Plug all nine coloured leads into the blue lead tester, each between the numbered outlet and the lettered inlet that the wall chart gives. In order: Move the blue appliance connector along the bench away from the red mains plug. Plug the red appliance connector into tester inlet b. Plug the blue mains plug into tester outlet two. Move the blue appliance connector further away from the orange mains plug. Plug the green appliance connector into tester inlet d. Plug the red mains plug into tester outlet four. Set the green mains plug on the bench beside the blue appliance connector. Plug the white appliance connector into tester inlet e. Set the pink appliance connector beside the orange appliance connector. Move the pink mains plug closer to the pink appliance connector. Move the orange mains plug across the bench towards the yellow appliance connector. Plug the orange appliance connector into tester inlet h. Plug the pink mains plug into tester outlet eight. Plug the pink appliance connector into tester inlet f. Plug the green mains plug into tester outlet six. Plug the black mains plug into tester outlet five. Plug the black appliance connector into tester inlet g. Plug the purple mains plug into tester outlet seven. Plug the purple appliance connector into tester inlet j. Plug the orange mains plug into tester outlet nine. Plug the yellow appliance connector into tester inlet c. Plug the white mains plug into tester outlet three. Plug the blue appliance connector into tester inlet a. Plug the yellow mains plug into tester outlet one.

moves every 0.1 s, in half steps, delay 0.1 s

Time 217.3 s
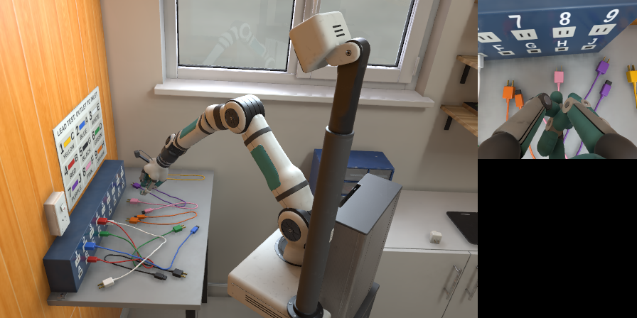C529 R414720575442582506571546553023t500524609i478509581m516521646r504492629l474492647e511610512

R498518499501504503500
hold
R503498499500500500500
R502498501
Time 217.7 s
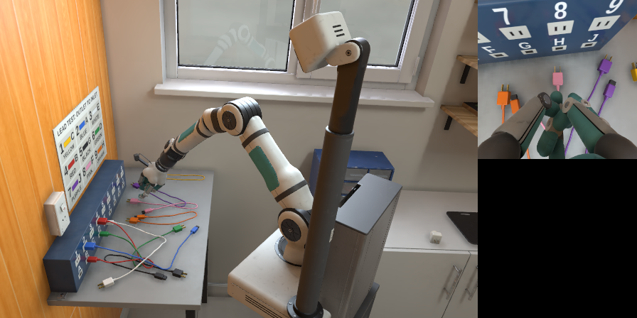C529 R413723575442581508572547551023t500524610i477509581m516521646r504492628l474492647e509612513

R502498501
R500500500
R491506501
R481516504500498500500
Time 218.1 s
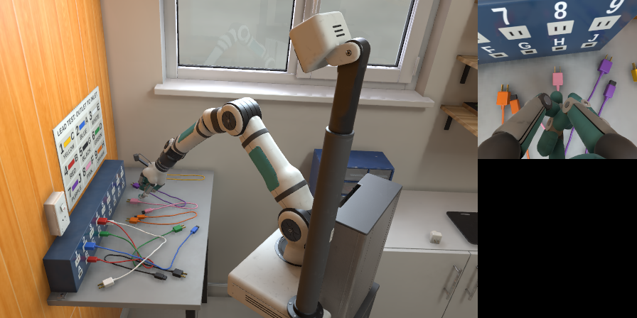C529 R413724575442581507572547551023t500524608i478509581m516521646r504492629l474492647e508612513

R473528504499496502500
R469536507499496502500
R476536506
R486530503
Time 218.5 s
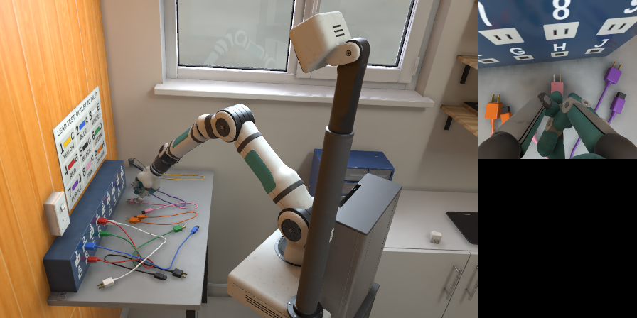C529 R406731577442581505571547552023t500524610i477509581m516521646r504492628l474492647e504619516

R494520500
R496512499
hold
R502500501
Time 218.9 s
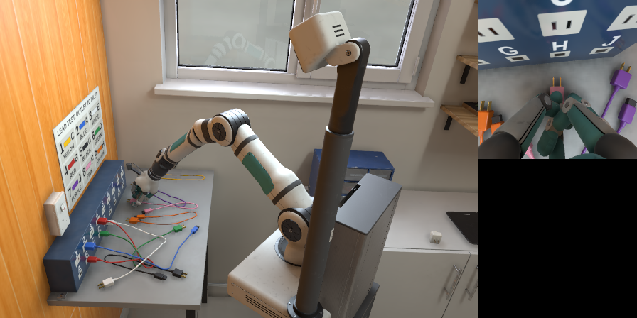C529 R404735577441581506571548552023t500524608i478509581m516521646r504492629l474492647e501623517

hold
hold
Rm494492500l510503500
Rm491488497l514504497
Rm487483490l520506489
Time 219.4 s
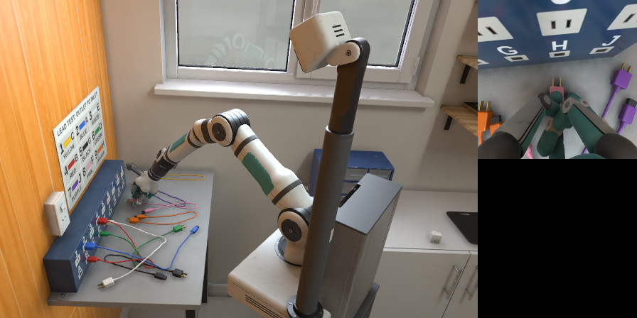C529 R404735577441581506571548552020t500524610i477509581m513518647r504492628l479493647e501624517

Rm487483487l520507487
Rm486484487l520509487
Rl518512487
hold
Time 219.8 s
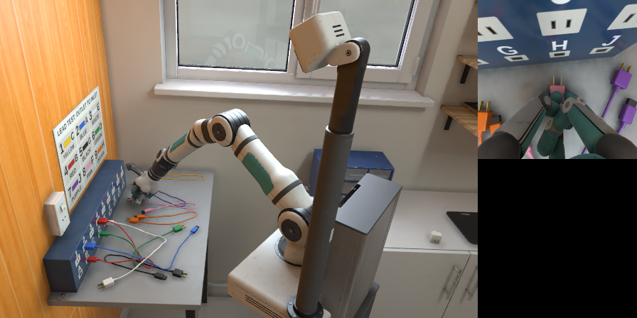C529 R404735577441581506571548552017t500524608i478509581m513512645r504492629l485492644e501623517

hold
hold
R504486491500496500500m484487488
R508478479500492500500
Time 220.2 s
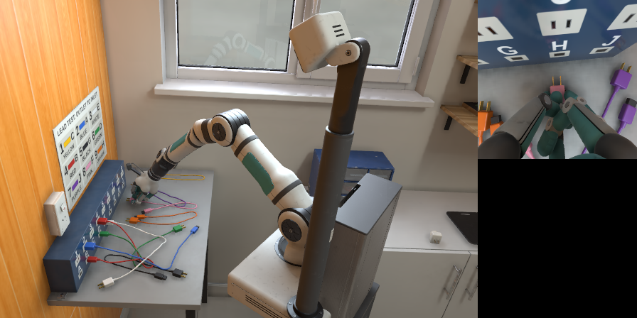C529 R405735577441581505571548553017t500524608i478509581m513511645r504493629l485493644e501623517

R510482469500490500500
R510494463500488500500
R510510468500488500500
R509518478500490500500
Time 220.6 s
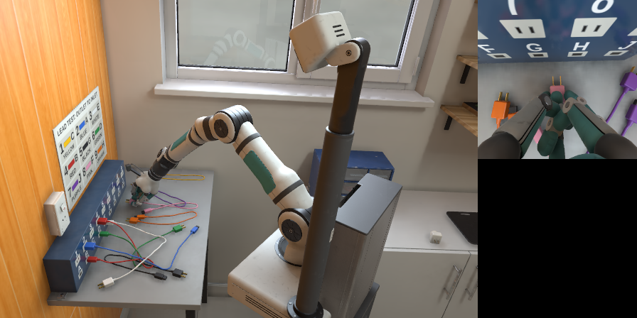C529 R406733570441581501566547558017t500524608i477509582m513511645r504493629l485493644e503620515

R505512487
hold
hold
R504498501
Rm498500497l501502497
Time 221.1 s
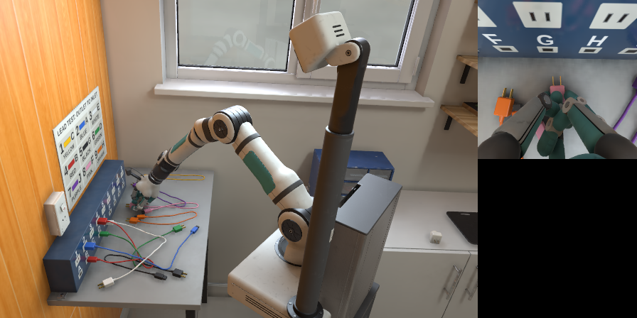C529 R407735567441581499564547560017t500524609i477509581m513511645r504492628l485493644e502620515

R502498501m506509499l490497499
Rl490497499
Rm506508498l490496498
Rm501504502l495499502
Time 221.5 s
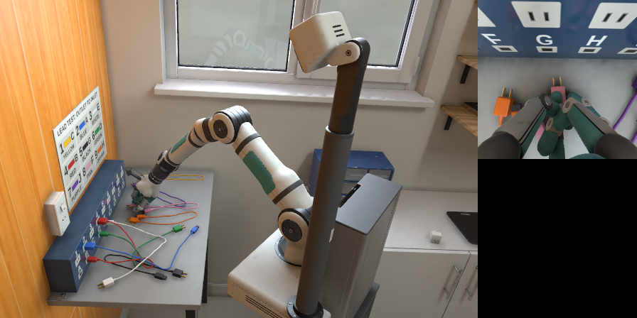C529 R407735567441581499564547560023t500524608i477509582m518518643r504493629l477491643e502620515

Rm498501503l500501503
Rm496499503l503503503
Rl503502502
Rm497499501
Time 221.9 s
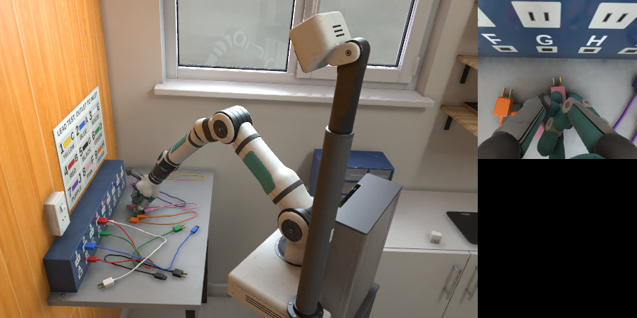C529 R407735567441581499564547560023t500524609i477509581m517521646r504493629l475492646e502620515

hold
hold
R509478499
R517456496
R525430480500504500500
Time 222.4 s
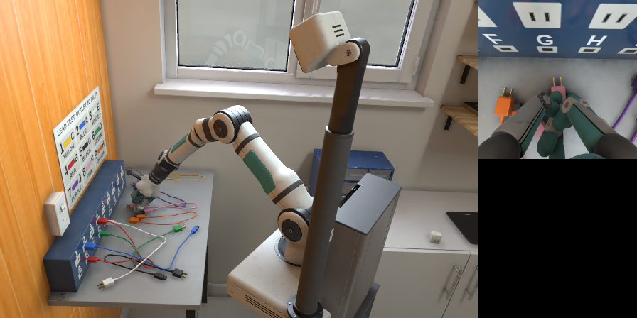C529 R407734567441581499564547560022t500523610i477509581m515520647r504492628l476492647e503619515

R533418459499508497500
R541430432500510496500
R548456416500512496500
R544484414500512496500
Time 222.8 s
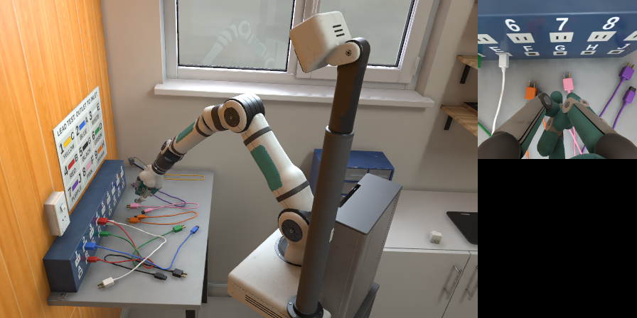C529 R414719559442582502568546557022t500524609i478509581m514520647r504492629l476492646e511605505

R534506429498512495500
R516528459
R501538487499502497500
R497526501
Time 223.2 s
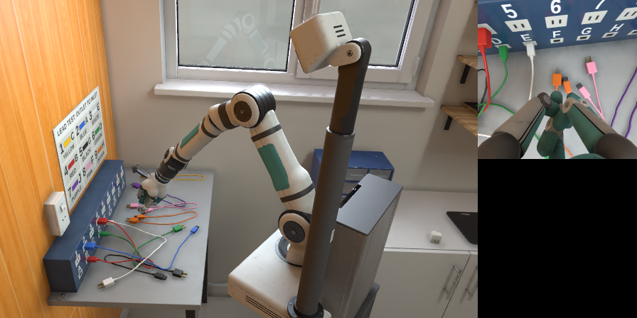C529 R420719544445583506573545551022t500524610i477509581m514520647r504492628l476492646e515598496

hold
R504496500
hold
R499500502
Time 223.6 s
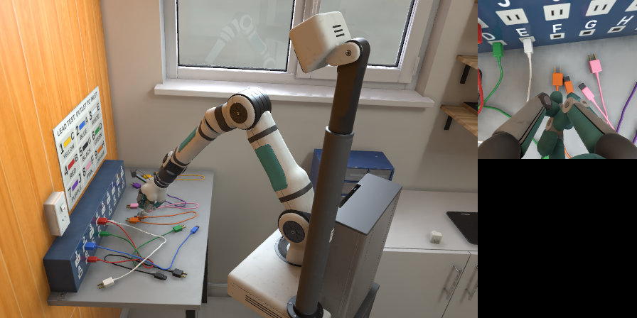C529 R420723544446584506574544551022t500524608i478509581m514520647r504492629l476492646e513599497

R486502503
R471504504
R457506505500502500500
R448510506
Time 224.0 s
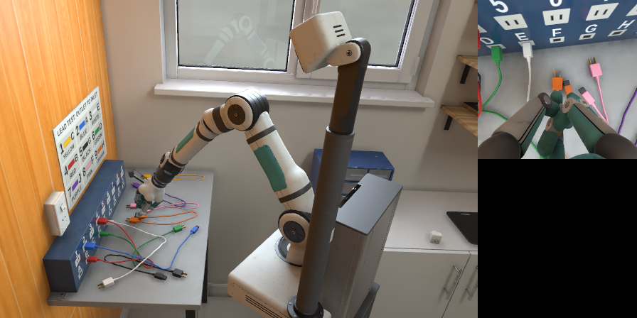C529 R416724544446584506574544551022t500524609i477509581m514520647r504492628l476492646e511601498

R453520505502502501500
R464532503
R480536503
R495536502499502502500
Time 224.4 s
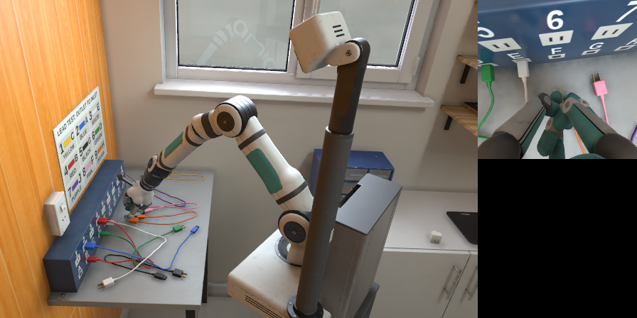C529 R406729545446584507575544550022t500524608i478509581m514520647r504492629l476492646e504608500

R502526501
R506516500
R513506499
R522500498
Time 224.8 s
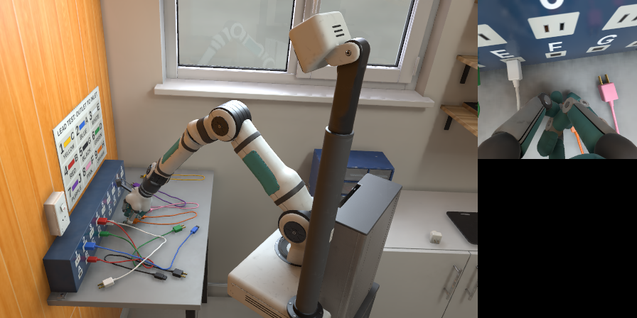C529 R405735546446584507575544549022t500524609i477509581m514520647r504492628l476492646e501611502

R527498497
R527498497
R518498498
hold
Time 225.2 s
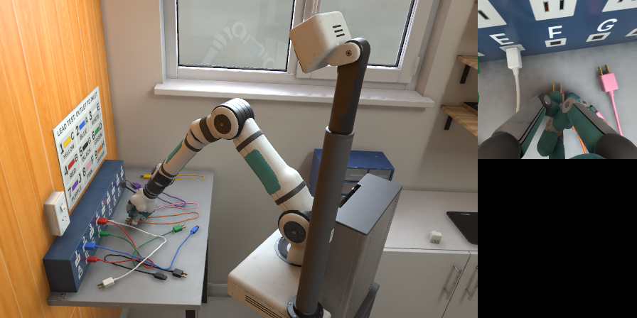C529 R410735545446584507575544549022t500524608i478509581m514520647r504492628l476492646e503609501

hold
hold
Rm494492500l510504500
Rm490486494l516505495
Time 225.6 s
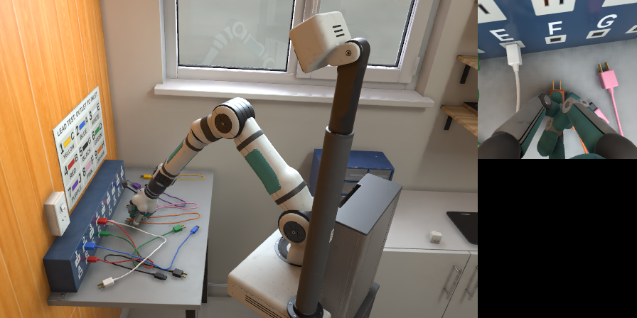C529 R410735545446584507575544549022t500524609i477509581m514520647r504492628l477492647e503609501

Rm487482488l521507488
Rm487483487l520507487
Rm485485487l519509488
Rm482487486
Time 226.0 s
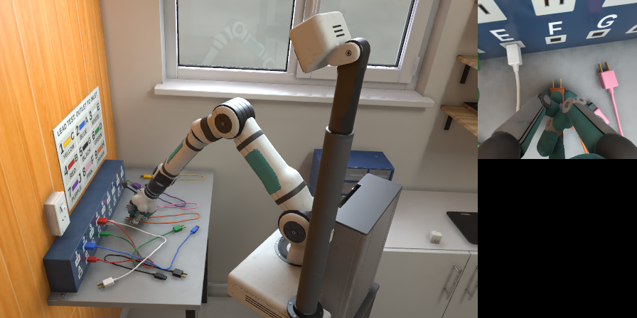C529 R410735545446584507575544549017t500524609i478509581m513511645r504492628l485491645e503609501

Rm482487487
hold
Rl518511488
hold
